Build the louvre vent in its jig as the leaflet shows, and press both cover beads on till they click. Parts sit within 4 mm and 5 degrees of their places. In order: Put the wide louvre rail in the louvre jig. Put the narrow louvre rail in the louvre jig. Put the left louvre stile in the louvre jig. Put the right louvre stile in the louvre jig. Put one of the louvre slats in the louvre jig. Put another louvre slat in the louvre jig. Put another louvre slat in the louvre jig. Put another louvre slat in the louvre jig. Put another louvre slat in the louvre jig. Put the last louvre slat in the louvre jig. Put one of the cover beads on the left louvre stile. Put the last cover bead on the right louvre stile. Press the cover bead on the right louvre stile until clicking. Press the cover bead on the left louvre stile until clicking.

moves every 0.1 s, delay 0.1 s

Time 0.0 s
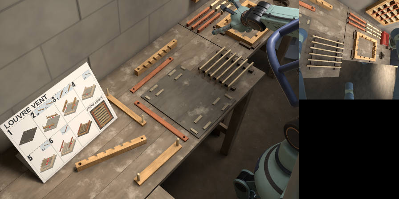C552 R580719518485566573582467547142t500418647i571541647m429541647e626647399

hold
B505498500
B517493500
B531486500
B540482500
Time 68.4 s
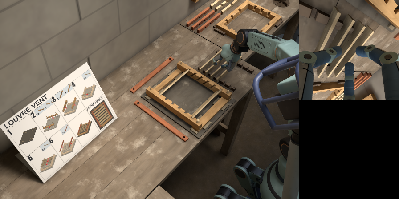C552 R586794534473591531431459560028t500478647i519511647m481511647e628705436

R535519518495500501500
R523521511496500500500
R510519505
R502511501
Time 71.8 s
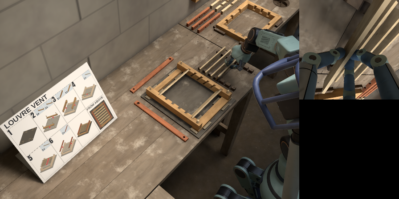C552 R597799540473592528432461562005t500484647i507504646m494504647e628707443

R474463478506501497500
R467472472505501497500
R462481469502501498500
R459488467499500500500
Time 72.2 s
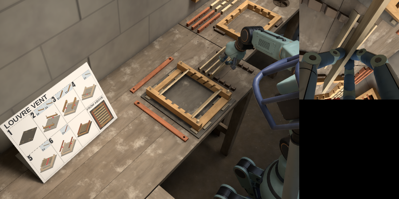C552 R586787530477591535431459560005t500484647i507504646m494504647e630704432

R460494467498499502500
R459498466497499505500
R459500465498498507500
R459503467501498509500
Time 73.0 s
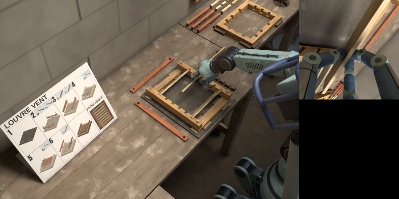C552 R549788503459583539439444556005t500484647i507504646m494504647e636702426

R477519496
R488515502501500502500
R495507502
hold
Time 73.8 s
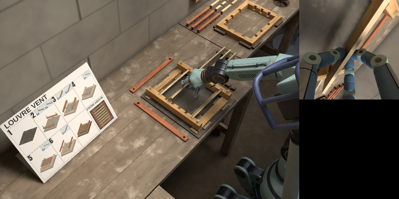C552 R539795501453577543444436552005t500484647i507504646m494504647e631703431

R495508506
R495510505
R494511506
R493513506
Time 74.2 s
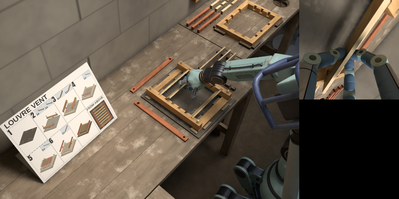C552 R537799504452576543445435552005t500484647i507504646m494504647e627705433

R493513506
R494512506
R495509505
R497507503
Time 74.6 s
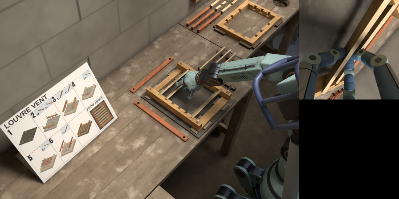C552 R534804506452576543444435552005t500484647i507504646m494504647e623707437

R499503501
hold
R500500500
hold
Rt500504499i496498499m504497498
Rt500501499i499499499m501499499
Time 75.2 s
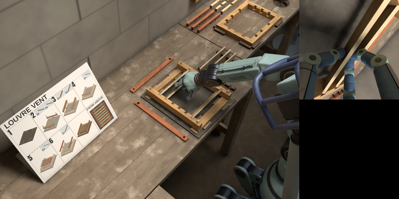C552 R534805507452576544445435552005t500484647i507504646m494504647e622707437

R501499500t500499500i501501500m499501500
R501498499t500497500i503502500m497502500
R501497499t500495500i504503500m496503500
R504492496t500491500i510506500m488507500
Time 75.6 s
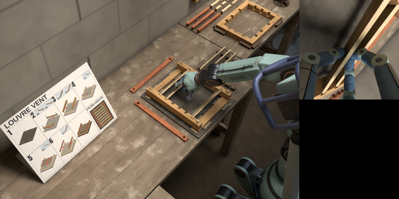C552 R534804506452576544445435552010t500481647i509505646m492505647e623707437

R510486495t500495500m489506500
R520480499497500497500t500500499m492504500
R529479507494500494500t500503500
R534484516492500491500i502501500
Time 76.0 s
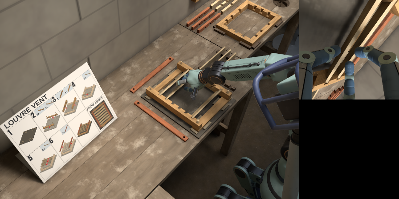C552 R539799506453578543443437553028t500476647i517510646m482511647e627705433

R537490525492500488500t500501500
R537494530493501487500
R537497532496502488500
R538499533500502491500
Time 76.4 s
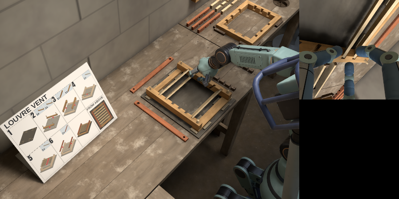C552 R557794517468589532434455560028t500478647i519511646m481511647e628705434

R538500532502501495500
R538501533502501497500
R538502533
R538504533499500500500
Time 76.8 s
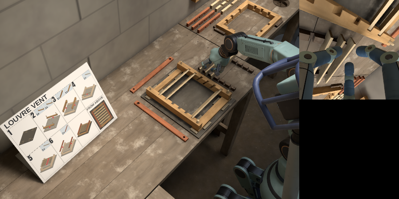C552 R572794529474590534432458560028t500478647i519511646m481511647e627705437

R537506532497499502500
R533513529495499501500
R527518524494499500500
R517520516496500500500
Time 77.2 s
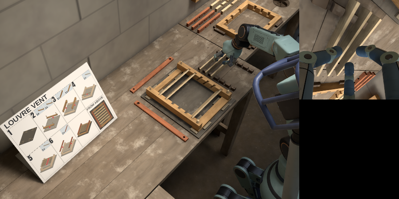C552 R588797543472592529432460562028t500478647i519511646m481511647e626708446

R507517507498500500500
R502510501
hold
hold
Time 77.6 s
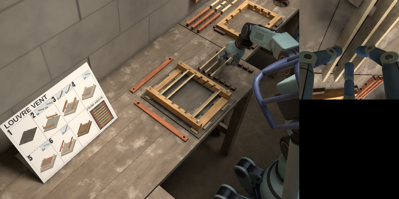C552 R592804547472593525432463563028t500478647i519511646m481511647e626711453

hold
R500504499
R500508499501501499500
R500511499
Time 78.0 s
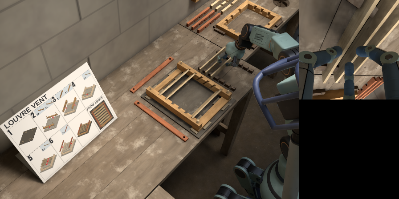C552 R592805547472593525432463563028t500478647i519511646m481511647e625711453

R500512499500500500500
R500511500
R500508500
R500504500
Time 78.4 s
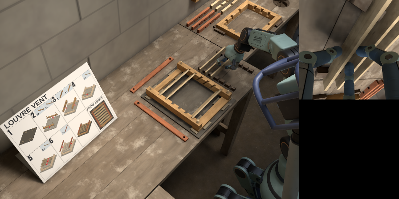C552 R592810547473593526432463563028t500478647i519511646m481511647e625712454

hold
hold
Rt500505500i496498500m505497500
hold
Rt500505500i496498500m505497500
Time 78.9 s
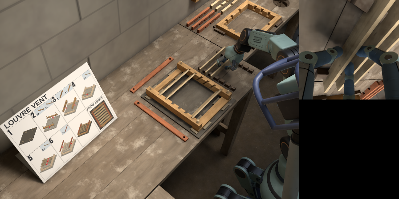C552 R592810547473593526432463563024t500481647i517510646m483510647e625712455

Rt500505500i496497500m505497499
Rt500505500i496497500m505497499
Rt500505500i496497500m505497500
Rt500499500i496497500m504497500
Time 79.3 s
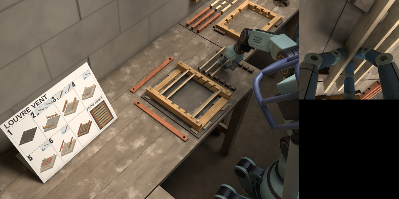C552 R592810547473593526432463563013t500486647i513508647m489507647e625712455

Ri495497500m505496500
Ri495497499m506496499
Ri495497499m506496499
Ri495497499
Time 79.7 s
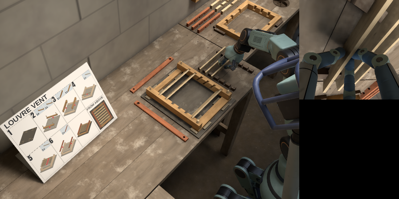C552 R592810547473593526432463563007t500483647i508505647m494505648e625712455

Ri495497500
Rt500505498i496497497m505496496
R500501500t500506498i495497496m506496496
R500499500t500507498i495497496m507495496
R500490500
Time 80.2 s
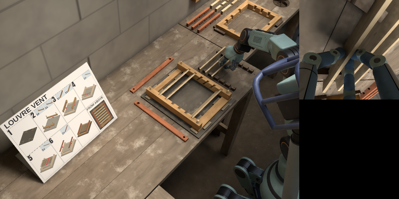C552 R592810547473593526432463563005t500484647i507504647m494504647e625712455

R499479499501500500500
R496467494503500500500
R491459488505501500500t500506497
R484460478506501498500
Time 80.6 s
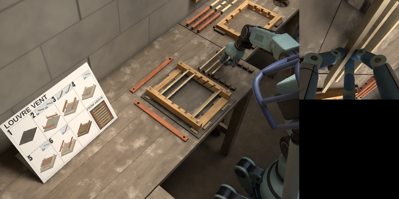C552 R591800545473592529432461562004t500484648i507504647m495504647e626708446

R478466469506501497500
R473476463503501497500
R471484460
R470492458498500501500
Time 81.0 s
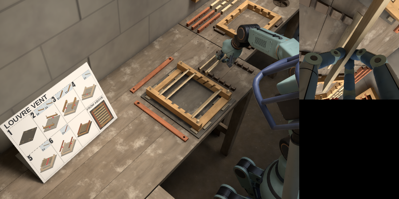C552 R583787533477591535432459560004t500484647i507504647m495504647e629704434

R469496457497499503500
R469499457497498505500
R469501457499498507500
R469503459502498510500
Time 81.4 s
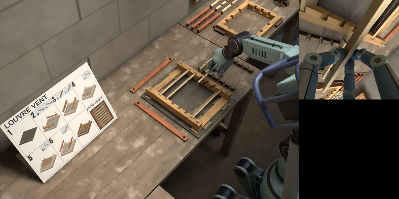C552 R569785514473591533433458561004t500484647i507504647m495504647e634702426

R468507460505499512500
R468513467508500511500
R468518474508499510500
R474520486505499507500
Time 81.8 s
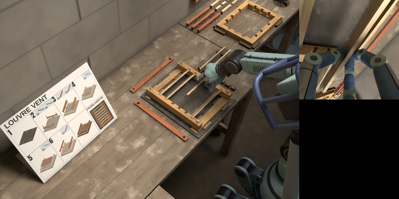C552 R555787498460583540439444556004t500484647i507504647m495504647e642701422

R484518498502500504500
R492510502
hold
hold
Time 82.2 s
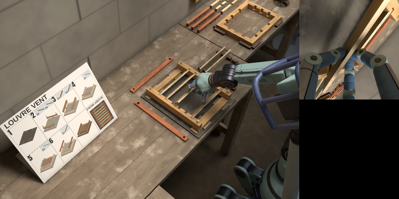C552 R547794495454578543443437553004t500484647i507504647m495504647e639702426

R501501500
R500501501
R499503503501499501500
R497506504501499502500
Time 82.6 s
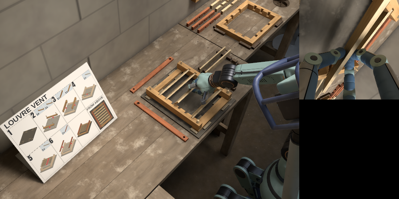C552 R547794495454578543443437553004t500484647i507504647m495504647e639702426

R496508505
R495509505
R494511506
R493513507
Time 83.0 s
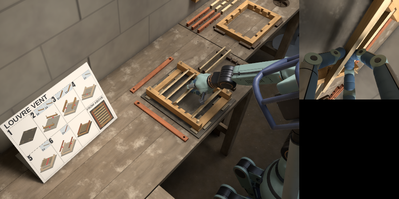C552 R545798497452576544444435552004t500484647i507504647m495504647e636702428

R493513507
R494513505500501500500
R495510504
R497506503
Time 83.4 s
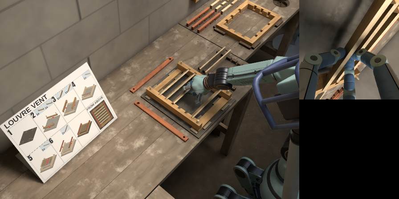C552 R542803500453576544444435552004t500485647i507504647m495504647e630704432

R499503502
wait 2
Rt500504498i496498498m505496497
R500499499t500501499i499499499m502499499
R501499499t500499500i501501500m499501500
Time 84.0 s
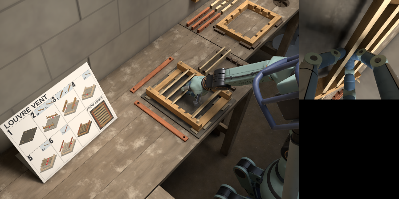C552 R541805500453576544444435552004t500485647i507504647m495504647e628705433

R502497498t500497500i503502500m497502500
R505490495t500495500i504502500m495502500
R510484494t500490500i510505500m485508499
R516483502498500498500t500496500i509505500m488506499
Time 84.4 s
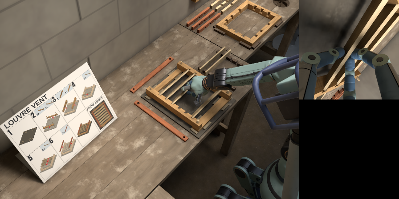C552 R542803499453576544444435552011t500481647i510506647m492506647e630704431

R519486511496500495500
R519487514494500494500t500502499m497501500
R523488522493500492500
R528491534492500488500
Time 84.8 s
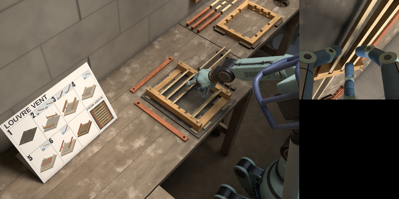C552 R551796503458582539440443556029t500477647i519511647m481512647e634703428

R530495543494501487500
R531498545498501490500
R532500546501501493500
R531501545503502496500
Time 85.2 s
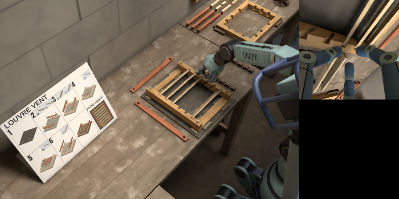C552 R563794519471590533433457560029t500478646i519511647m481511647e629704433

R531502546502501498500
R531503545499500500500
R530508544496499502500
R528515541494499502500
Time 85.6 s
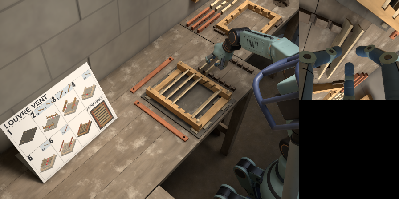C552 R577794539474591533432458561029t500478646i519511647m481511647e625707443

R520520530495499500500
R510521516497500499500
R503515506
R501507501
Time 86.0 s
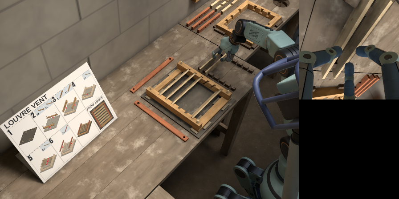C552 R586802552472593525432462563029t500478646i519511647m481511647e624713457

R500502500500500500500
hold
hold
R500502499
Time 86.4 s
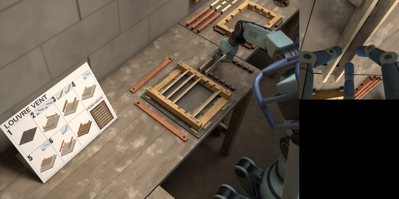C552 R586804553472593525432463563029t500478646i519511647m481511647e623714458

R500505499
R500509499
R500511499
R500511500
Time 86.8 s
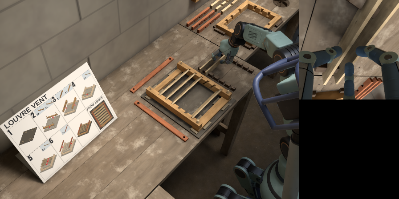C552 R586806552472593525432463563029t500478646i519511647m481511647e623714459

R500510500
R500506500
hold
hold
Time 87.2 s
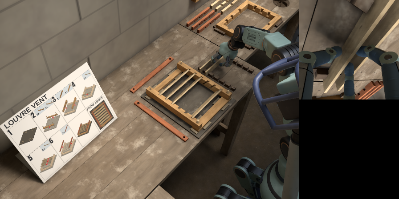C552 R586810552472593525432463563029t500478646i519511647m481511647e623715460

Rt500504500i495497500m504497500
hold
Rt500504500i495497500m505497500
Rt500504501i495497500m505497500
Rt500504501i495497500m505498500
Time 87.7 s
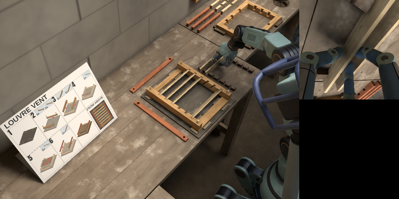C552 R586810552472593525432463563020t500482646i514508647m484509647e623715460

Rt500505500i495497500m505497500
R500501500t500501500i495497500m505497500
Rt500500499i494496499m505497499
Ri494496499m506496499
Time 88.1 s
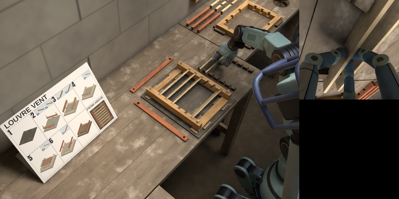C552 R586810552472593525432463563010t500485647i509506648m490506647e623715460

Rm505496499
Rt500502499i498498498m501499499
Rt500506498i494496496m505497497
R500497500m505497496
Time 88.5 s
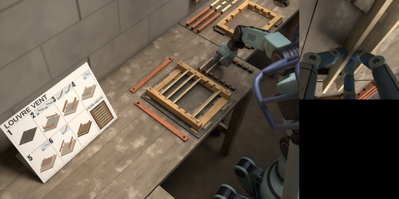C552 R586811552472593525432463563006t500484647i506504647m493505647e623715460

R500488500
R499477499501500500500
R496465492504501500500
R493457483506501499500
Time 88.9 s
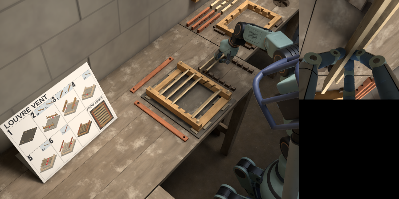C552 R586804552472592527432462563005t500484647i506504647m493504646e623714458

R489460470506501498500
R485468461506501497500
R482477454503501497500
R480486451
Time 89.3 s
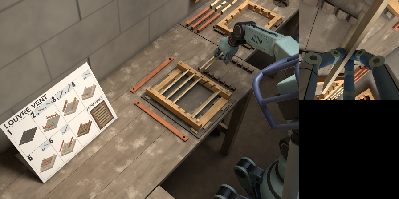C552 R580787538476590536432458560005t500484647i506504647m493504646e627706440

R480492450497499501500
R480496449496499502500
R480499449497499504500
R480501449498498507500
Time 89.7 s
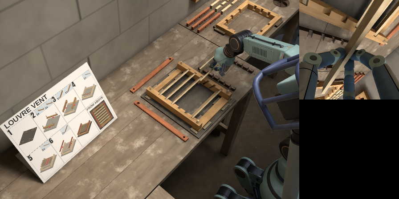C552 R572784516475591533432459561005t500484647i506504647m493504646e633703427

R479503449502498510500
R478507452505499512500
R477513458507500511500
R476518467508500510500
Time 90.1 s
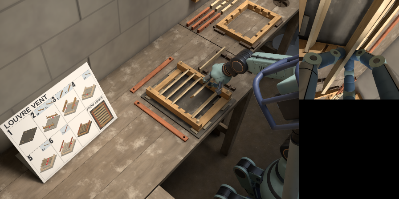C552 R562786494461584538438446557005t500484647i506504647m493504646e645701417

R479520482505499507500
R485518495502499504500
R492511500
hold
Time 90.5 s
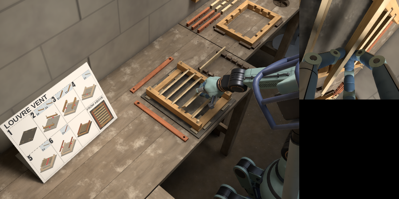C552 R554794488454578543443437552005t500484647i506504647m493504646e647701420

hold
hold
R498504504499499500500
R495507507498499500500
